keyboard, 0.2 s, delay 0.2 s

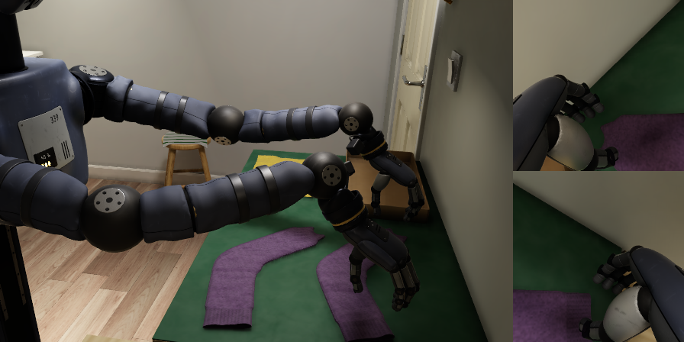R 205 482 640, -1 100 1, 94 1 -35, 48, tips 15 15 124, 21 78 125, 4 79 125, -12 79 122, -27 81 110. L 303 483 918, -1 100 0, -94 -1 35, 48, tips 15 -16 125, 21 -78 126, 4 -79 126, -12 -79 122, -27 -82 110. Base. Camera 1360, 0 39 92, 100 -1 0

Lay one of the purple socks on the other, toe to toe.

R> d1 f16 s1 L> d1 f16 s1
